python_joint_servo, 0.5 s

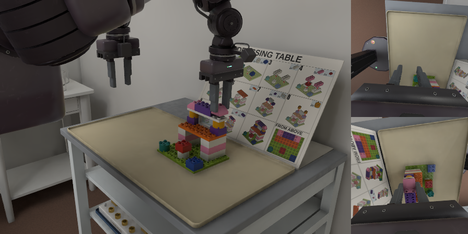R joints 113 15 -119 82 -70 25 68, 542 -74 153, 0 0 -100, -100 4 0, 31. L joints 135 42 -130 124 -67 23 -108, 405 188 186, 0 0 -100, 100 -4 0, 37. Torso joints 684. Base. Camera -60 -610 422, 60 72 -35, 77 -64 0
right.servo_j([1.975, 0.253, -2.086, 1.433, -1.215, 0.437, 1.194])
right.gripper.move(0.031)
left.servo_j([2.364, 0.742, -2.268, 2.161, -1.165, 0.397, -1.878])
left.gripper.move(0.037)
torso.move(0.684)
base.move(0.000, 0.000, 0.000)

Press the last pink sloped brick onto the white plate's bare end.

right.servo_j([1.966, 0.244, -2.085, 1.423, -1.213, 0.434, 1.203])
right.gripper.move(0.000)
